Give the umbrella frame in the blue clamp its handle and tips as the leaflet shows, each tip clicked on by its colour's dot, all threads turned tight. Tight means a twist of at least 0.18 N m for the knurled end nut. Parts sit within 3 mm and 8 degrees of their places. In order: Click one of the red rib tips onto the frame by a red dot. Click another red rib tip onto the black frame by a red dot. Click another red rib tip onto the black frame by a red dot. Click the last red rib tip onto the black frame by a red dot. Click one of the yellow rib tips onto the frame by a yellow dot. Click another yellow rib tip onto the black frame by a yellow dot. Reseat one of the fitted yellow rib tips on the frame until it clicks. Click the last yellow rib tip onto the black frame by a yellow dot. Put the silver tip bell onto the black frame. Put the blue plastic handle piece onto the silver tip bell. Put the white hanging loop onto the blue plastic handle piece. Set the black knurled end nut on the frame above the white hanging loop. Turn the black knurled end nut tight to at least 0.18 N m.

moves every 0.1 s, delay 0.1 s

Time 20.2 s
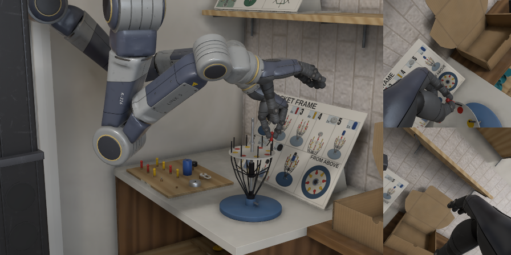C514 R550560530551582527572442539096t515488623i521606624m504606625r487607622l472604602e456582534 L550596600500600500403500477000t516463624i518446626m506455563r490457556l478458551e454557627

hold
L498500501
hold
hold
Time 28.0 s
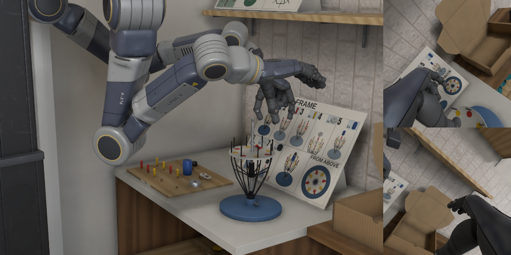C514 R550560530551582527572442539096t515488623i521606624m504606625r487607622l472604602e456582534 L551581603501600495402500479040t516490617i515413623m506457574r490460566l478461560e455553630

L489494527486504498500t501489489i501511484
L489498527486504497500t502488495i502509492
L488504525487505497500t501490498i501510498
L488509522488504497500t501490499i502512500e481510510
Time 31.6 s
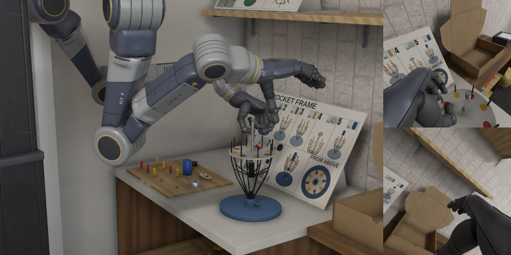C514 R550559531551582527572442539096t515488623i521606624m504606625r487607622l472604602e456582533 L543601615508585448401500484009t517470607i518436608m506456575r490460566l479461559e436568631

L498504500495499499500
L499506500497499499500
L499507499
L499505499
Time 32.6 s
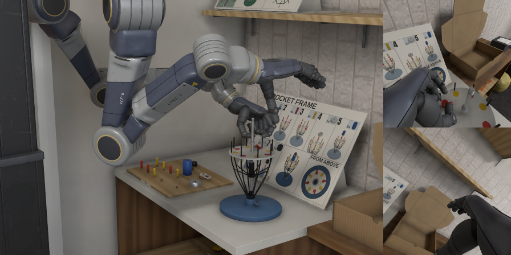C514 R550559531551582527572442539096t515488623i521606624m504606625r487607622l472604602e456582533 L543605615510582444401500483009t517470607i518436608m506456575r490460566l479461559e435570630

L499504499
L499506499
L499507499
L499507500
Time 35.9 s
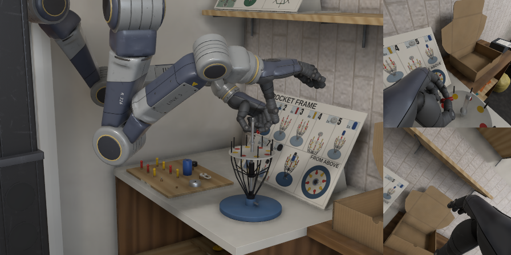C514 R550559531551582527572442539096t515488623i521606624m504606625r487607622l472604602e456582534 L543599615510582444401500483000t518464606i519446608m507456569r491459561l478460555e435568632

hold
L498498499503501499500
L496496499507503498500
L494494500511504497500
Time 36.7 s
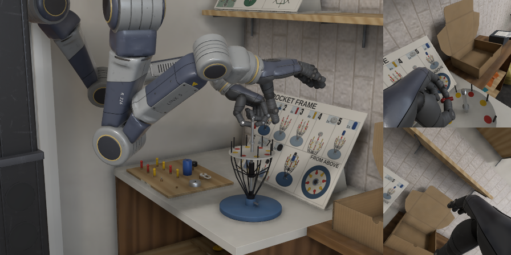C514 R550559531551582527572442539096t515488623i521606624m504606625r487607622l472604602e456582534 L540596616511593465401510494000t518464606i519446608m507456569r491459561l478460555e432569633

L491492500517506496500
L491492500517507496500
L492493499517507496500
L492493500517507495500
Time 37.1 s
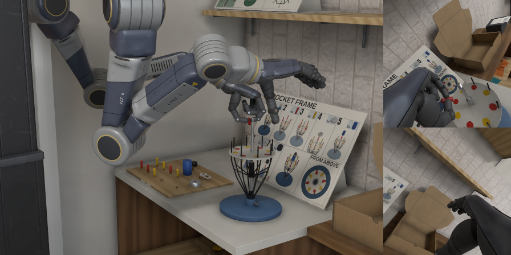C514 R550559531551582527572442539096t515488623i521606624m504606625r487607622l472604602e456582534 L536592617516598492402516509000t518464606i519446608m507456569r491459561l478460555e429571633

L491493499517507495500
L491493499517507496500
L491493500518506496500e493501503
L491493500518506496500
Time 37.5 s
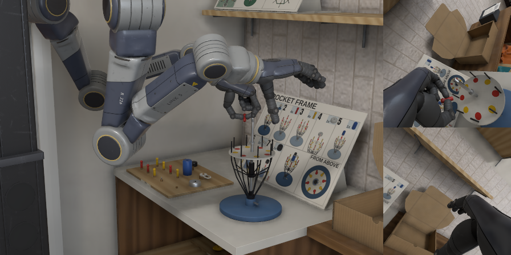C514 R550559531551582527572442539096t515488623i521606624m504606625r487607622l472604602e456582534 L534590618522597512404519522000t518464606i519446608m507456569r491459561l478460555e426572633

L491493500517507496500
L491494500517507496500
L491494500517507495500
L492496499517507495500
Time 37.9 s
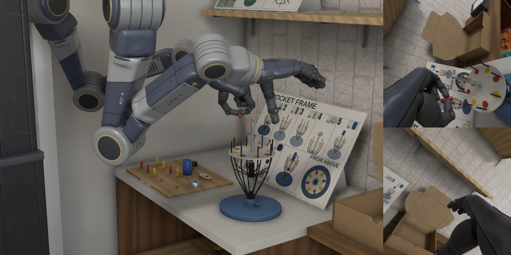C514 R550559531551582527572442539096t515488623i521606624m504606625r487607622l472604602e456582533 L530587619530589534408517536000t518464606i519446608m507456569r491459561l478460555e422574633

L492498499517506496500
L493501498517506496500
L494505497517507496500
L496512495517507495500
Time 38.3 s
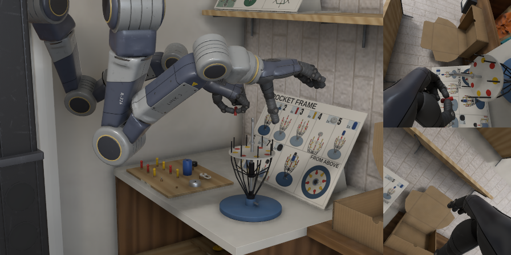C514 R550559531551582527572442539096t515488623i521606624m504606625r487607622l472604602e456582533 L528586619540575552414512549000t518464606i519446608m507456569r491459561l478460555e416576630

L497517493517506495500
L498521493513504497500
L499523495508503498500
L499520498
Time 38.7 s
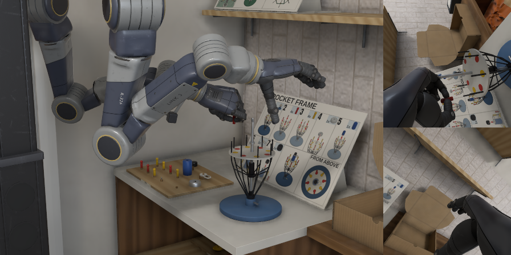C514 R549559530551582527572442539096t515488623i521606624m504606625r487607622l472604602e456582533 L528593617549560563419506558000t518464606i519446608m507456569r491459561l478460555e410580623

L499516500e495501497
L499509500
hold
hold
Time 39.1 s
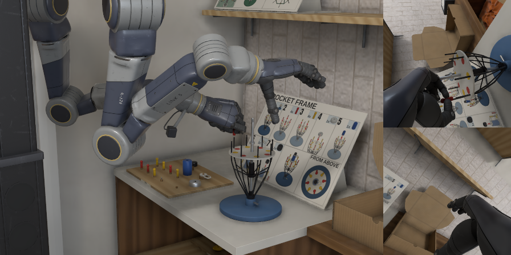C514 R550559531551582527572442539096t515488623i521606624m504606625r487607622l472604602e456581534 L528599617550559564419505559000t518464606i519446608m507456569r491459561l478460555e408581621

hold
L499500500i501503499m500500499
L499501501r499499499l500500499
L499502500m500500498
L499502499t499497499r500499498
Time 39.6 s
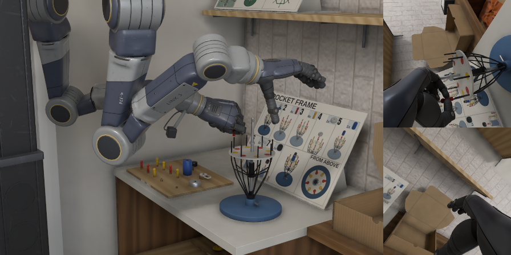C514 R550559531551582527572442539096t515488623i521606624m504606625r487607622l472604602e456581534 L528600618550559564419505559000t518465606i519447608m507456568r490459560l478460555e408581621

L499502499t500497499i500503498l501500499
L499502500r500500499
L499502500
L499502500
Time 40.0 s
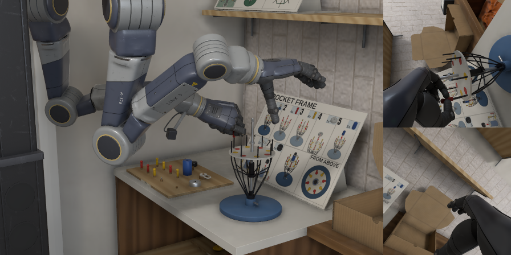C514 R550559531551582527572442539096t515488623i521606624m504606625r487607622l472604602e456581534 L528601617550559564419505559000t517465606i519447608m507456567r490458559l479460554e408581621

L499502500
L499502500
Li501504498
Lt501496499m500500499r500500499l500499499
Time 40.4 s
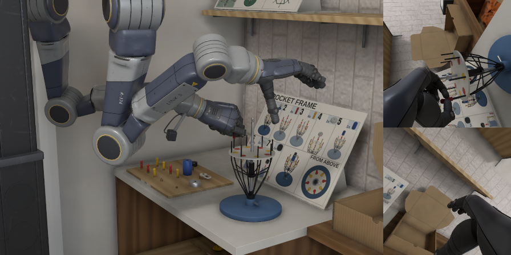C514 R550559530551582527572442539096t515488623i521606624m504606625r487607622l472604602e456581534 L528601617550559564419505559000t517465606i519447608m507456567r490458559l479460554e408581621

Lm500499498
Lt500497499
Lt501496498
L499501500t501495498i501505497r500499499l500500499
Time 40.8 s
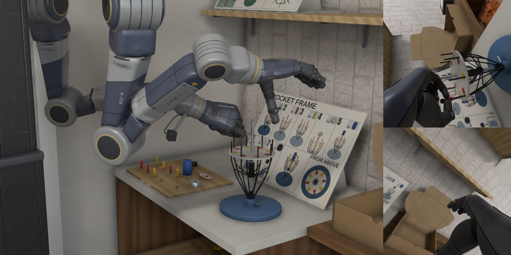C514 R550559531551582527572442539096t515488623i521606624m504606625r487607622l472604602e456581534 L528601617550559564419505559000t517464606i519447608m507455565r490458558l478459553e408581621

Lt501496498
L499502500t501495498m500500499r500499499
L499502500i501506497r500499499
Lt501494497m500500499l500499499
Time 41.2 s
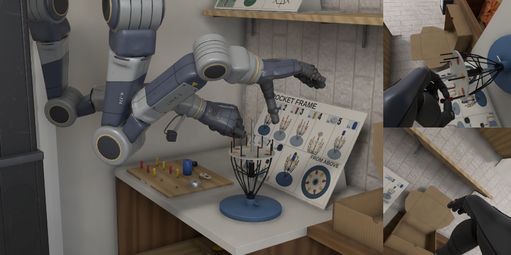C514 R550559530551582527572442539096t515488623i521606624m504606625r487607622l472604602e456581534 L528602617550559564419505559000t517464606i520447608m507455564r490457557l478459552e408581620

Lt502493497i501508496m500500499
hold
Lr500500499
Lt501494497i500506496
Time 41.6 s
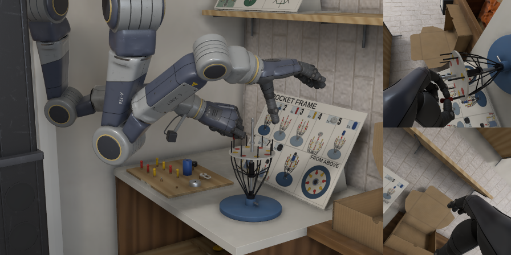C514 R550559530551582527572442539096t515488623i521606624m504606625r487607622l472604602e456581534 L528602617550559564419505559000t517464606i520447608m507455563r490457556l478458551e408581620

Lt501498499i500502499
L499500500t500501500i500499500r500500501
Lt500502500i500498500
Lt500504500i500496500
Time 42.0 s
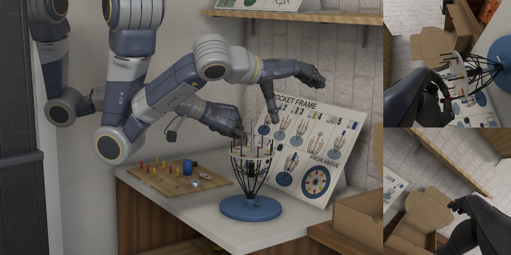C514 R550559531551582527572442539096t515488623i521606624m504606625r487607622l472604602e456581534 L528602617550559564419505559000t517465606i520446608m507455563r490457556l478458551e408581620

Lt500505500i500495500
L499497499t500505500i499491500m500501505r500501502l501502503
L498491498t500502500m500502507r500503504l501503504
L497485497i498496499m500502508r500501504l500501503
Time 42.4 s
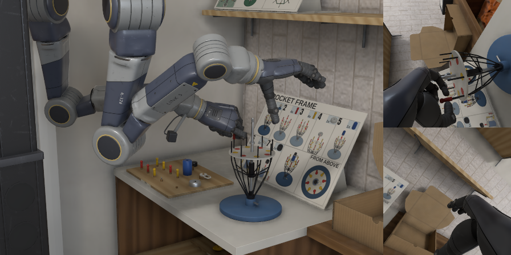C514 R550559531551582527572442539096t515488623i521606624m504606625r487607622l472604602e456581534 L528602617550559564419505559007t517470606i520439608m507456566r490457558l478459553e408581621

L496478496499500500500m499500506r500503504l500501502
L496475496497499501500i499500500r500502503l500500502
L498479498493495503500m500499502r500502503
L499486500488493505500m500500502r500500502l500500502
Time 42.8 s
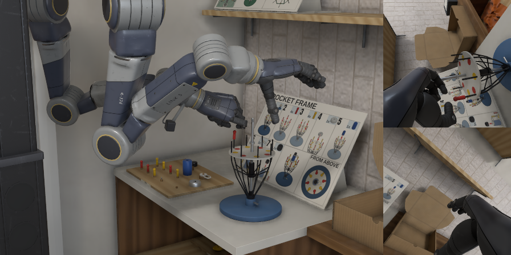C514 R549559531551582527572442539096t515488623i521606624m504606625r487607622l472604602e456581534 L527593616548562562418506557008t517470606i518436608m506457573r490461563l478460556e411580624

L500489500485492506500
L500491500484491507500r500499501l500500502
L500492500485491507500r500499501l501501502
L500492501485492506500r500499501l501500502
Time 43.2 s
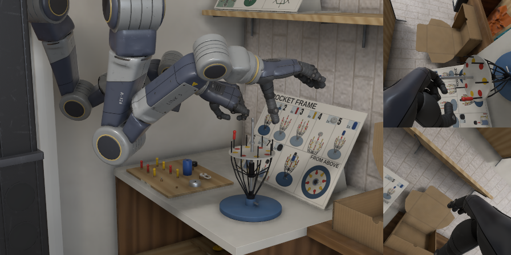C514 R550559531551582527572442539096t515488623i521606624m504606625r487607622l472604602e456581534 L526589616534578552411509544008t517470606i518436608m506457574r490460565l478461558e420576628

L500492502484492506500
L500492502484491507500l500500501
L500492501485491507500
L500493502485492506500
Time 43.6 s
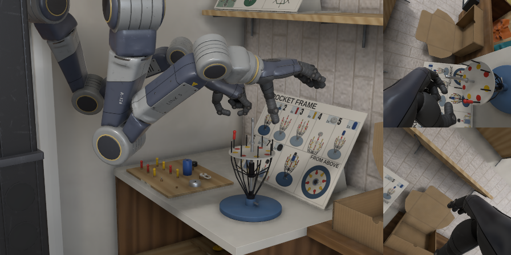C514 R550559531551582527572442539096t515488623i521606624m504606625r487607622l472604602e456581534 L526586616520591535405509530008t517470606i518436608m506457574r490460566l479461560e427573631

L500493502485492506500
L500493502485491506500
L500493502485491506500
L500494501485492506500
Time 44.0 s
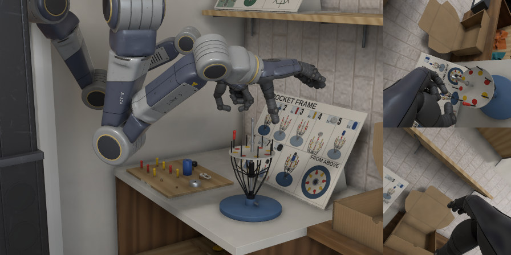C514 R550559531551582527572442539096t515488623i521606624m504606625r487607622l472604602e456581534 L526584616507599515401505516008t517470606i518436608m506457574r490460566l479461560e431570632

L499495501488494505500
L499496501493496503500
L499497501497498501500
L499499500
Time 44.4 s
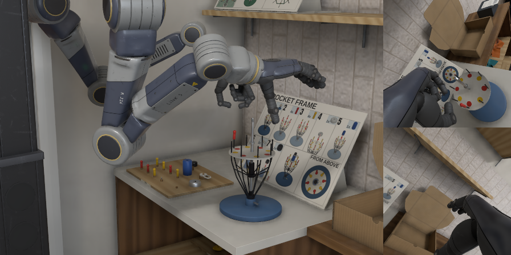C514 R550559531551582527572442539096t515488623i521606624m504606625r487607622l472604602e456581534 L526582616501600501400500508008t517470606i518436608m506457574r490460566l479461560e434568633

hold
L499500499500500500500
hold
hold
L499500500
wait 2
L498500500
hold
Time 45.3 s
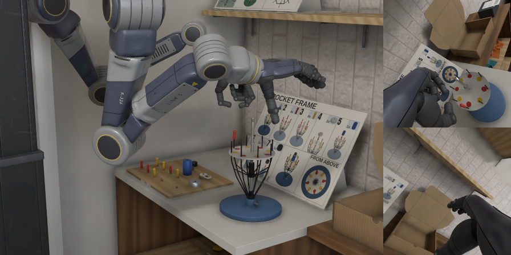C514 R550559531551582527572442539096t515488623i521606624m504606625r487607622l472604602e456581534 L526582616500600500400500507008t517470606i518436608m506457574r490460566l479461560e433568633

hold
Lt500501502i499499502
Lt501507509i498491510
Lt501519517i497475517
Lt500531516i497466513
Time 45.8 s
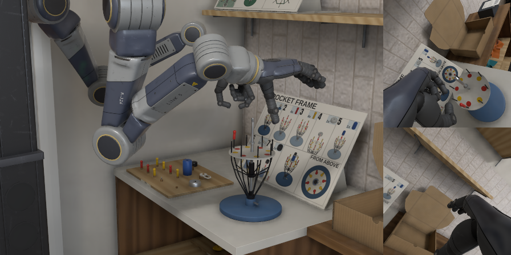C514 R550559531551582527572442539096t515488623i521606624m504606625r487607622l472604602e456581534 L526582616500600500400500507015t518474612i516430615m506457574r490460566l479461560e433569633

Lt499532508i500472505
Lt499523501
Lt498511499i501493499
Lt498506499
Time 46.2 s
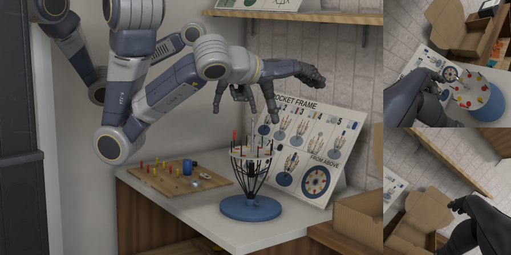C514 R550559531551582527572442539096t515488623i521606624m504606625r487607622l472604602e456581534 L526582616500600500400500507067t517509624i515397625m506457574r490460566l479461560e433569633

hold
Lt499500500i500501500
Lt500491501i500509501
Lt500484501i500512501
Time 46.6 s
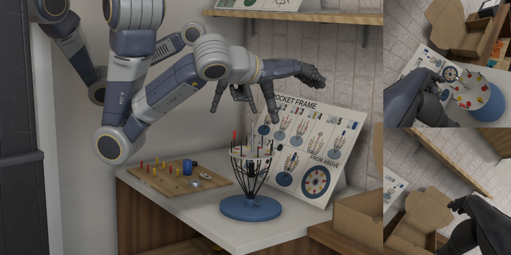C514 R550559531551582527572442539096t515488623i521606624m504606625r487607622l472604602e456581534 L526582616500600500400500507066t515510624i515401626m506457574r490460566l479461560e433569633

L499500499i500509500
Lt500489500
Lt500487500i500506499
Lt500485500i500509499
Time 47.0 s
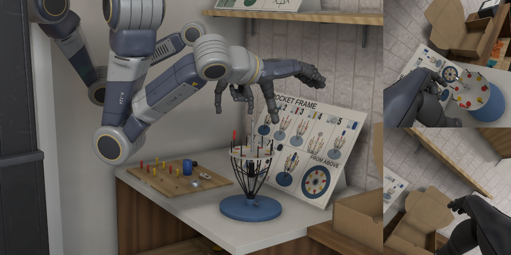C514 R550559531551582527572442539096t515488623i521606624m504606625r487607622l472604602e456581534 L526582616500600500400500507043t515492624i515411626m506457574r490460566l479461560e433569633

Lt500488500i500510500
Lt500490500i500511500
Lt500492500i500512500
Lt500492500i500512500
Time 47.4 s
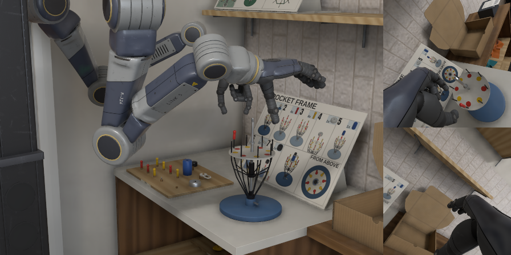C514 R550559531551582527572442539096t515488623i521606624m504606625r487607622l472604602e456581534 L526582616500600500400500507022t515478625i515425626m506457574r490460566l479461560e433569633

Lt500491500i500512500
Lt500498499i500504499m500500499l500500499
Lt500492498i500509498m500500497r500500498l500500498
Lt500500499i500502500m500499500r500500501l501500500
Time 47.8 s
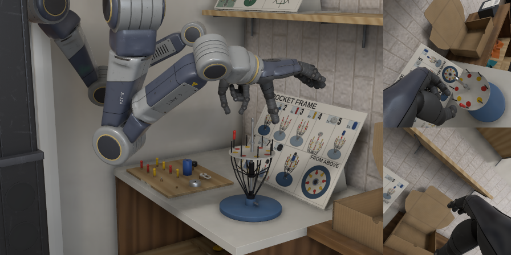C514 R550559531551582527572442539096t515488623i521606624m504606625r487607622l472604602e456581534 L526582616500600500400500507009t515471624i516436625m506457573r490460565l479461559e433569633

Lt500495499i500506499m500500499r499500500l501500500
Lt500492498i501509497m500500497r500500498l500499498
Lt500502501i500501500m500500501r500500501l500500501
Lt500499500i500502500m500500501r500500499l500500499
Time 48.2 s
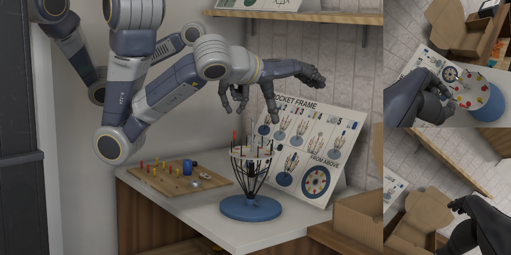C514 R550559531551582527572442539096t515488623i521606624m504606625r487607622l472604602e456581534 L526582616500600500400500507000t515465622i516444623m506457571r490460564l479461558e433569633

Lt500506502i499493502m500500503r500500502l500500502
Lt500497500i500501500m500500501r499500500l501500500
L499500500t500502501i500496501m500500501r500500501l500500501
L499501500i500497501
L499502500i499497501
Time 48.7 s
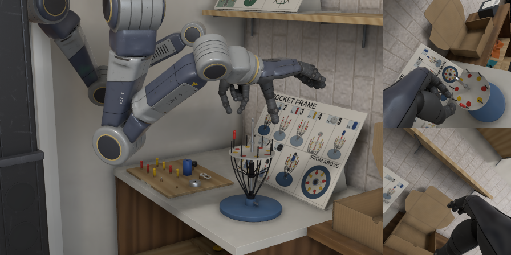C514 R550559531551582527572442539096t515488623i521606624m504606625r487607622l472604602e456581534 L526583616500600500400500507005t515468624i516439625m506457574r490460566l479461559e433569633

L499502500
L499502500
L499502500
L499503499
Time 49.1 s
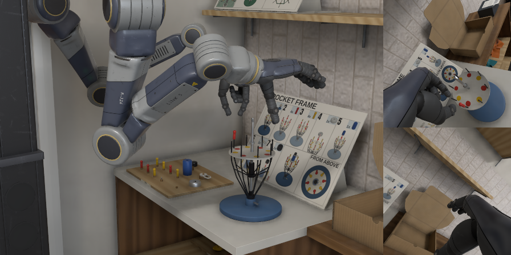C514 R550559531551582527572442539096t515488623i521606624m504606625r487607622l472604602e456581534 L526584616500600500400500507007t515469624i515438626m506457574r490460566l479461559e433569632

L499503499
L499503500
L499503500
L499504500
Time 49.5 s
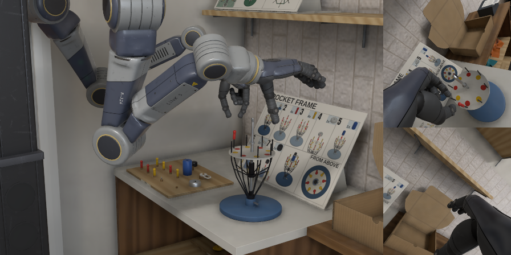C514 R550559531551582527572442539096t515488623i521606624m504606625r487607622l472604602e456581534 L526586616500600500400500507007t515469624i515438626m506457574r490460566l479461559e432570632

L499504499
L499504499
L499505500
L499505500
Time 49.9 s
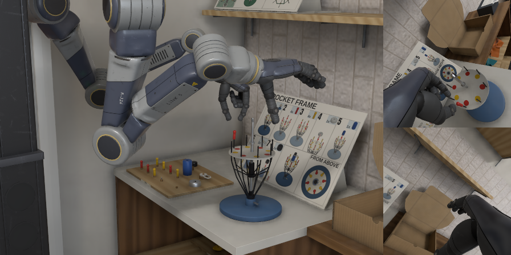C514 R550559531551582527572442539096t515488623i521606624m504606625r487607622l472604602e456581534 L526588616500600500400500508007t515469624i515438626m506457574r490460566l479461559e431570631

L499505500
L499505500
L498505500
L498505500e498500502
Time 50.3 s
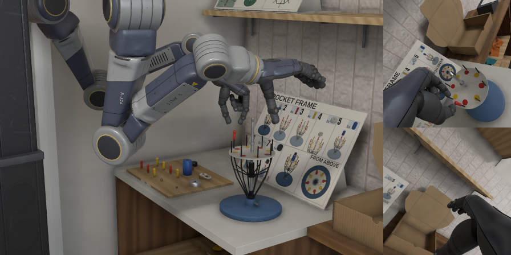C514 R550559531551582527572442539096t515488623i521606624m504606625r487607622l472604602e456581534 L526590616500600500400500508007t515469624i515438626m506457574r490460566l479461559e430571631

L499505500
L499504500
hold
hold
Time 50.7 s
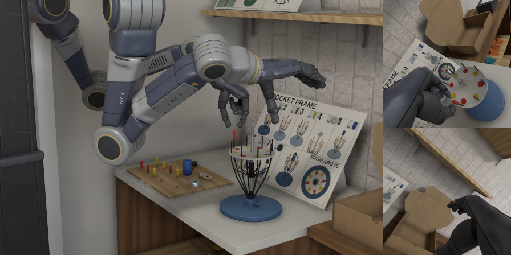C514 R550559531551582527572442539096t515488623i521606624m504606625r487607622l472604602e456582534 L526592616500600500400500508007t515469624i515438626m506457574r490460566l479461559e430572631

hold
hold
hold
L500499500
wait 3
L499506500
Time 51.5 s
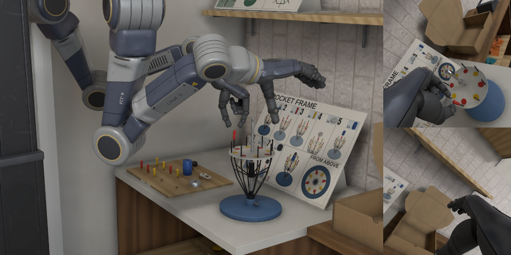C514 R550559531551582527572442539096t515488623i521606624m504606625r487607622l472604602e456582534 L526592616500600500400500508007t515469624i515438626m506457574r490460566l479461559e430571631

L499512499
L499515499
L499514500t500496500i501505500
L498509500t500495500i501506500
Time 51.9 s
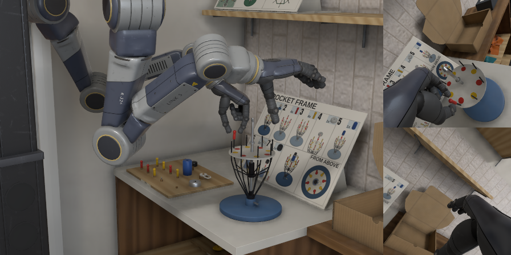C514 R550559531551582527572442539096t515488623i521606624m504606625r487607622l472604602e456582534 L526598616500600500400500508006t515469624i515438626m506457574r490460566l479461559e428573629

Lt500495500i501506500
L499500499t500496500i501506500
Lt500496500
Lt500499500i500503499
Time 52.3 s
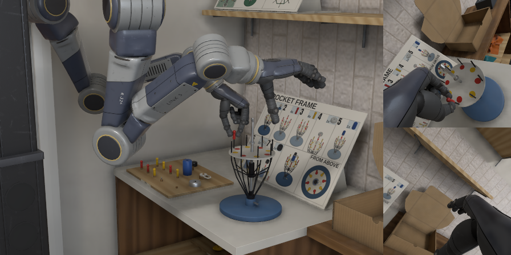C514 R550559531551582527572442539096t515488623i521606624m504606625r487607622l472604602e456581534 L526599616500600500400500508000t515464625i516444627m506457574r490460566l479461559e428573629

Lt501494498i501507497m500500499r500500499l500500499
Lt501489496i502512495m500500497r500500497l501500497
Lt501486495i502515494
Lm500500497r500500497
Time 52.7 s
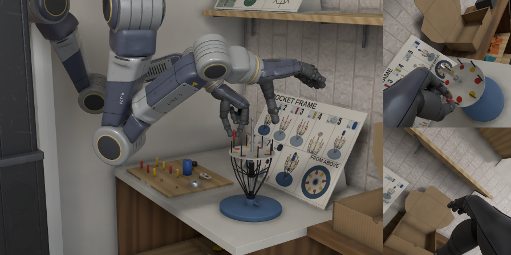C514 R550559531551582527572442539096t515488623i521606624m504606625r487607622l472604602e456582534 L526599616500600500400500508000t515463624i516445625m506457572r490460563l479461557e428573629

L498500500t502486495m500500497r500500497l501500498
L498501500m500500497l501500498
L498504500m500500497r500500497l500500498
Lm500500497r500500497l500500498
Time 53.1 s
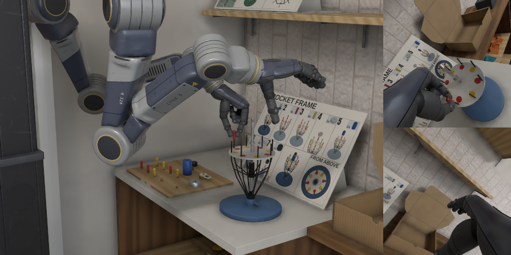C514 R550559530551582527572442539096t515488623i521606624m504606625r487607622l472604602e456581534 L526599616501600500400501508000t515462624i516445625m506456568r490460560l479461555e427574629

L498504500
Li503515494m500500497r500499498l500499498
hold
Lm500500497r499499498
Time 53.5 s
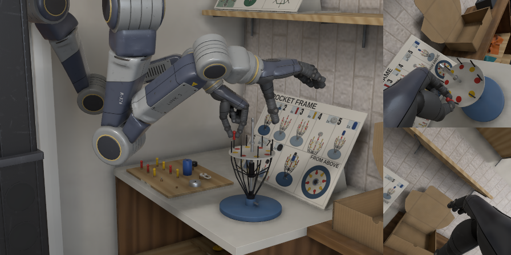C514 R550559530551582527572442539096t515488623i521606624m504606625r487607622l472604602e456581534 L526600616501600500400501508000t515462624i517445626m506456565r491459558l479460552e427574629

Lt501493498i501508497m500500499r500500499
L499502499t499500500i499500500m500500502r500501501l500501501
L499501499t500502500i499498500m500500502
L499500500t500503500i499497500
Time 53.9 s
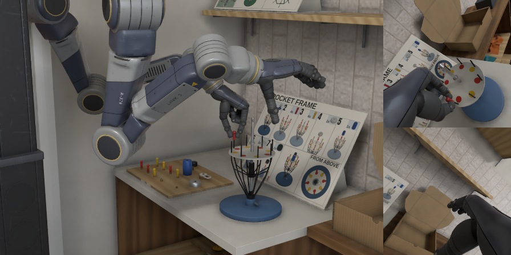C514 R550559531551582527572442539096t515488623i521606624m504606625r487607622l472604602e456582534 L526600616500600500400500508000t515464624i516443626m506456566r490460558l478461553e427574629

L499496500t500503500i499497500
L498490500t500505500i499494500m500500502r500500502l500500502
L499486499t500496500i500505500m500500508r500500508l500500506
L500485500i501506500
